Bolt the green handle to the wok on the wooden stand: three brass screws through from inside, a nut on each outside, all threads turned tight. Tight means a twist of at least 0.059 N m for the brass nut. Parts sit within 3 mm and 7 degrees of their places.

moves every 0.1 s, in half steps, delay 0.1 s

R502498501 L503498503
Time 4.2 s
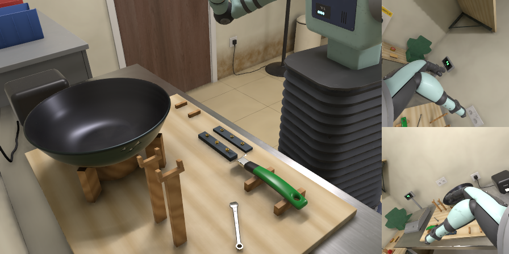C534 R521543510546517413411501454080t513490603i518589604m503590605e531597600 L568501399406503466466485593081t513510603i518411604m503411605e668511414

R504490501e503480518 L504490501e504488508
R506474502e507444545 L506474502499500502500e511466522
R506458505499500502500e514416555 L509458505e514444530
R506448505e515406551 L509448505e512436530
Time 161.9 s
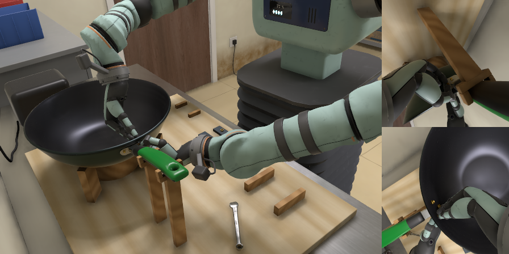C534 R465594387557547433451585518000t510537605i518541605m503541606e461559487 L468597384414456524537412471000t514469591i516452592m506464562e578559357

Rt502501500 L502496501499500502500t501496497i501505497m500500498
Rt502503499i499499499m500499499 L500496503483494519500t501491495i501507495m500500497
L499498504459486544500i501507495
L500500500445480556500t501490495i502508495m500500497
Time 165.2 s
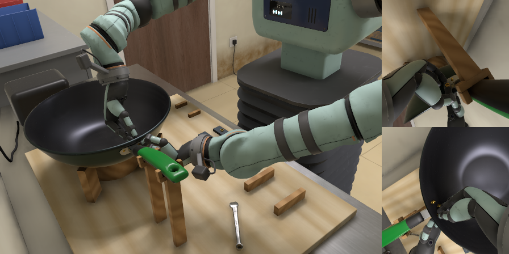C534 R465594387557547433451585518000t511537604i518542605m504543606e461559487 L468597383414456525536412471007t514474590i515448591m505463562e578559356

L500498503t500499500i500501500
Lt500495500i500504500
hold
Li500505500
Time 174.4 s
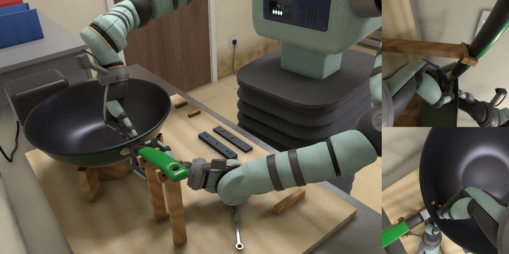C534 R465594387557547433451585518000t510537605i518538604m503541606e461559487 L468598384442434547581456538000t515470591i518454591m505463555e579589371

Rm501500499 Lt500495497i498505498
L503492500i498504498
Ri500502501
Rt503509499i500496499m500495499
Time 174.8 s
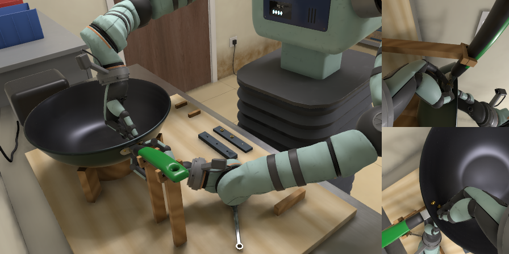C534 R465594387557547433451585518000t510536604i517539605m503543606e461559487 L468597384442434547581456538000t515470591i516454591m505463553e579588371

hold
hold
hold
L504494501t500497498i500503499
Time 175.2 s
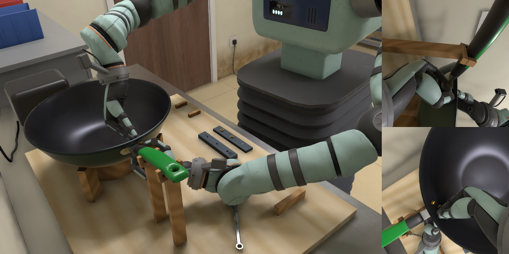C534 R465594387557547433451585518000t511537605i518539605m503541606e461559487 L468597384442434547581456538000t515470591i516454591m505463553e579588371

Lt500499500i500501500
Lt500501500i500499500
L503494502505500496500t500502500
Rt502500500i500502501m501500499 L505494504529510479500t500503500i500498500
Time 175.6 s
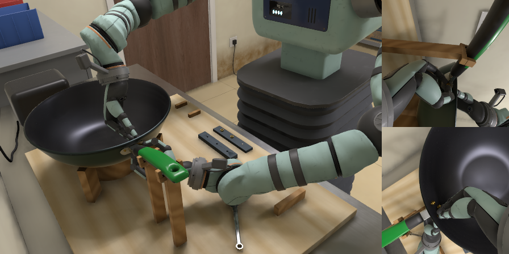C534 R465594387557547433451585518000t510537605i518540605m503541607e461559487 L468597384441434546580454538001t515471591i516453591m505463553e580588371

L505496504550522460500t500503500i500497500
Rt502500499 L505496504559526449500t500503500i499496500
L503494502560524445500t500501500
L503494502559524442500m500501504
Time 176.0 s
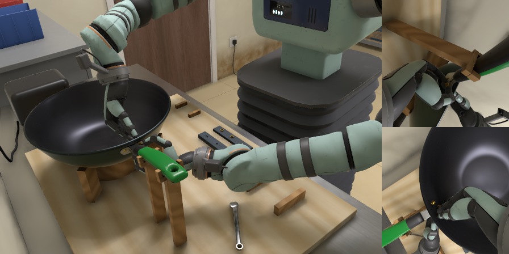C534 R465594387557547433451585518000t511537605i518542606m504543606e461559487 L468597384427439532565424503006t514474591i515449591m505463553e583581364

Rt502502500i499499500m500498499 L503494502554522446500i500499500m500501506
Rt502503499i499498499 L503494500531512466500i500499500m500501506
Lm500500505
Rt502501500i500499500m500499499 L503496502500502497500m500500504
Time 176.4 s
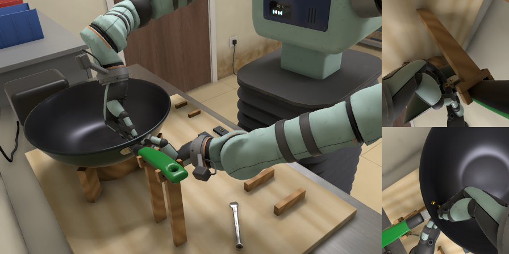C534 R465594387557547433451585518000t511536605i518541605m504543606e461559487 L468597383414455524537412470006t514474591i515448591m505464559e578560357

hold
Rt502503499m500499499
Rt502502499
hold
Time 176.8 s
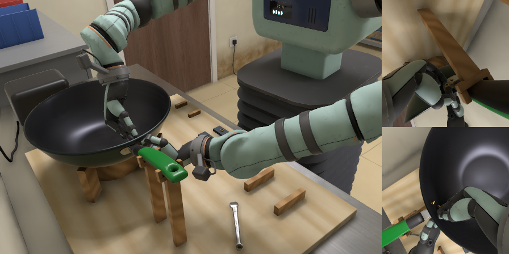C534 R465594387557547433451585518000t511536605i518541605m503543606e461559487 L468597383414456525536412470006t514474591i515447592m505464562e578559356

Rt502503499
Rm500498499 L500498503
hold
hold
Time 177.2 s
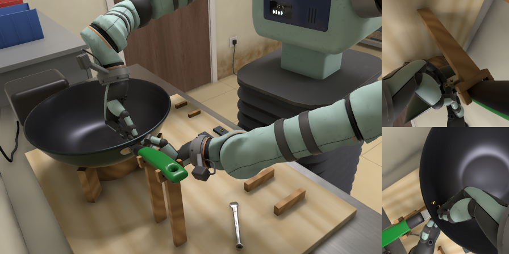C534 R465594387557547433451585518000t511536604i518541605m503542606e461559487 L468597383414456525536412471006t514474591i515447592m505464562e578559357

L502496504
hold
L503498502t500495500i500505500
L506500499
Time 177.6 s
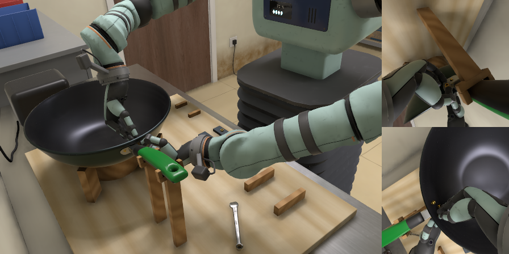C534 R465594387557547433451585518000t511536604i518541605m503542605e461559487 L468597384414456525536412471005t514473591i515448592m505464562e578559357

L504502498
Lt500497500i500505500
Lt500502500i500505500
Li500505500
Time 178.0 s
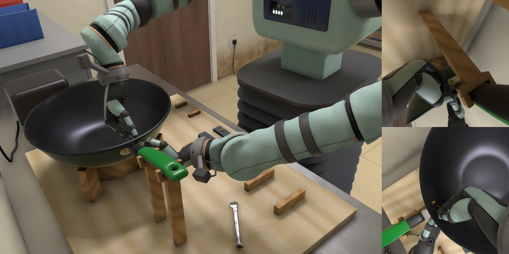C534 R465594387557547433451585518000t511536604i518541605m503542605e461559487 L468598383414456525536412471000t514470591i515454592m506464562e578559357

L502496504490496513500t500499499i500501499
Rt502508499i499495498m500495499 L499496504470488533500t501494497i501503497m500500498
L499496502456484544500t501490495i501506495m500500497
L501498498451480548500t501490495i501507496
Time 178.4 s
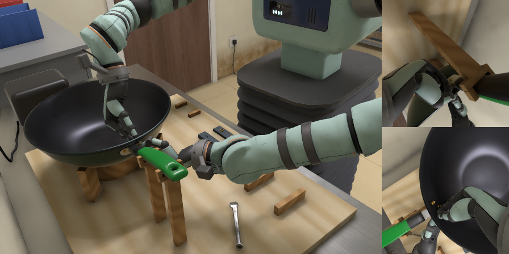C534 R465594387557547433451585518000t511537605i517539604m503540605e461559487 L468598383420447528551415486000t515469590i516457590m506464561e580567358

Rt502507498 L503502500462484536500i501506497m500500497
L503502500482492517500m500500497
Lt501492496
Rt502500500i500502501m501503500 Li500506497m500500497
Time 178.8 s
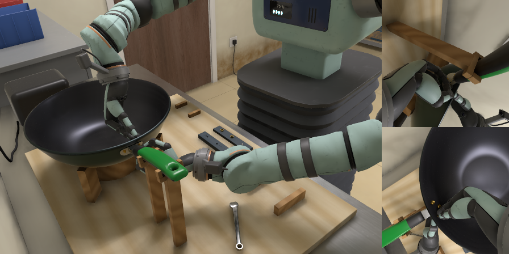C534 R465594387557547433451585518000t510537605i517539605m503539605e461559487 L468598383429438534568427509000t515467589i518459590m506464557e583580364

Lt501492497
Lt501494497i500505497
L503494502t500499499i499500499m500500503
Lt500505501i499492501m500500505
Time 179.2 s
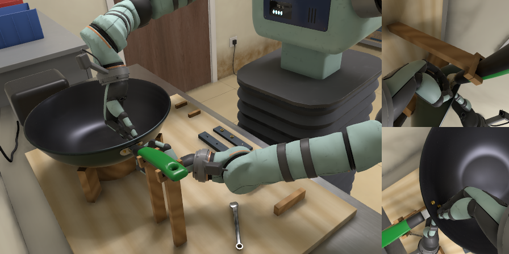C534 R465594387557547433451585518000t511537605i518542605m504542605e461559487 L468598383429438534568427509000t514466589i516458590m506464555e583580364

Lt501507501i499489501m500500506
L503494502512504491500
L502494504532512472500t500506501i499495501m500499503
L502494504546518457500t500503501
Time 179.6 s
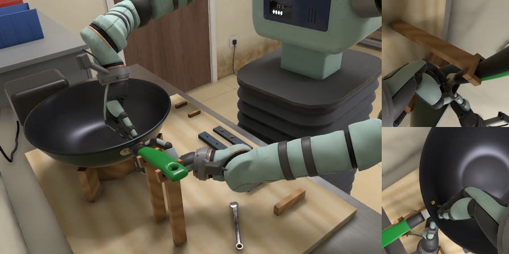C534 R465594387557547433451585518000t511537605i518542605m504542605e461559487 L468598383427440531564423501004t515472590i515448591m506464561e583579363

L503494502546518452500
L504494501535514461500
L503494500516506479500
L502496501
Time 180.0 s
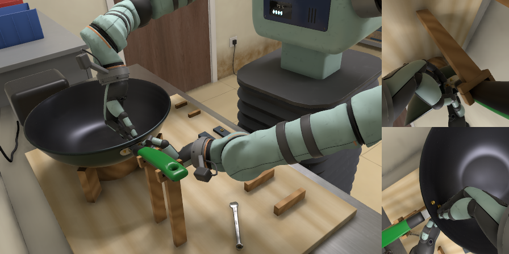C534 R465594387557547433451585518000t511537605i518542605m504542605e461559487 L468597383414455525538412471007t515474591i515447592m506463562e579561357

hold
hold
L503498502t500494500i501505500
hold
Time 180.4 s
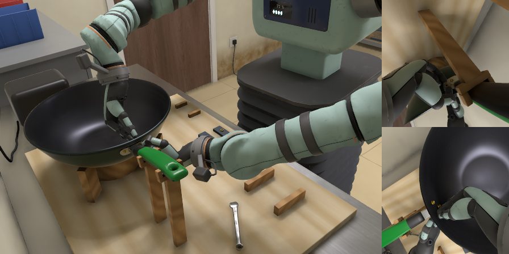C534 R465594387557547433451585518000t511537605i518542605m504542605e461559487 L468598383413456525536412471006t515473591i515448592m506463562e578559356

Li500505500
Lt500497500i500505500
Lt500502500i500505500
L500498503496498505500i501505499
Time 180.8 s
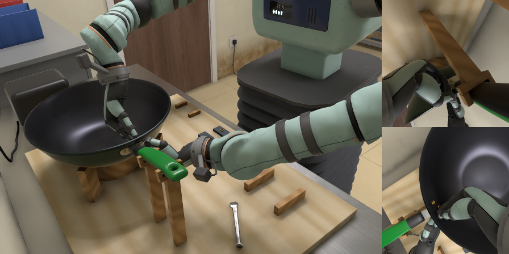C534 R465594387557547433451585518000t511537605i518542605m504542605e461559487 L468598383413456525536412471000t515469591i516455592m506463562e578559356

L499498504477492527500t500497498i501503498m500500499
L499498502455484549500t501492496i501505497m500500497
Rt501509497i500493497m500495499 L501500498442478556500t501489495i501506496
L501500498439474557500m500500497
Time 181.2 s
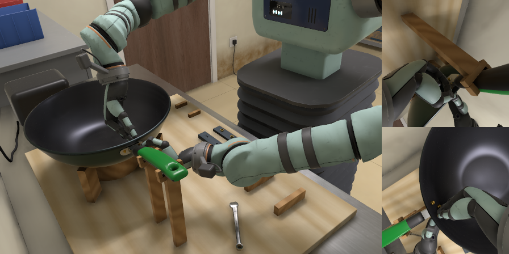C534 R465594387557547433451585518000t512537605i517542605m504542605e461559487 L468597383424443530559419494000t515469590i516458590m506463561e581571360

Rt501500500i500499500m499500500 L500500497437472555500i501507496m500500497
Ri499501501m500501500 L498500499442474549500
L502500501464484530500t501491495m500500497
L503498502i501508495
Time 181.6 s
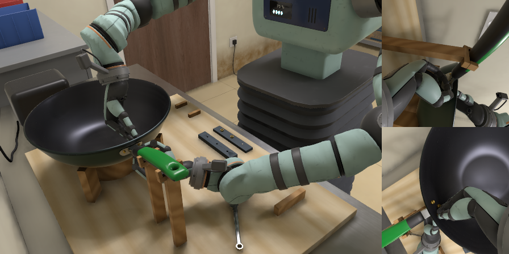C534 R465594387557547433451585518000t511536605i518542605m503542606e461559487 L468598383441433545581453536000t515468590i517458591m506463557e580587370

Rt501502499m500500499 L503496502498498503500m500500498
Lt501493497i501505497m500500498
Rt501503499i500498499 Lt500496499i500502499m500500498
Ri500497499m500499500
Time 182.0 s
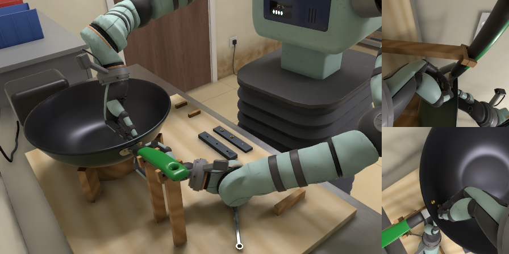C534 R465594387557547433451585518000t511536605i518543606m503542605e461559487 L468598383442433547581456538000t515467590i516459590m506463555e580589371

Lt500499499i500499500m500500501
Lt500503500i499494501
Lt501507500i499490501m499500505
L503496502505502496500i499491501
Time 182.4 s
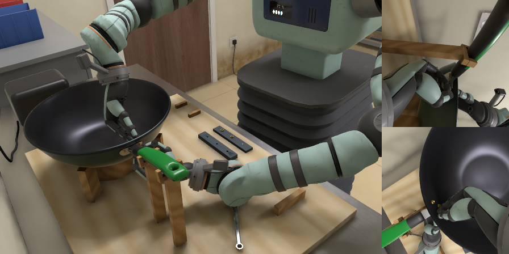C534 R465594387557547433451585518000t511537605i518542605m503542605e461559487 L468598383442433546581456538000t514468590i516455591m506463555e580589371

L503494502527512478500i499492501m500500503
L503494502552522459500t500502500m500500502
L505496504559524449500i500499500m500500502
L505496504560524445500m500500503
